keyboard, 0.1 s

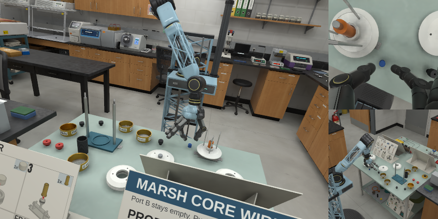R 200 558 878, 3 98 -22, -99 0 -15, 36, tips 0 -31 175, 30 125 157, 0 29 178, -30 121 160. Base. Camera 619, 5 43 90, 99 -11 0

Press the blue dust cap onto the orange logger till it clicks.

> x1
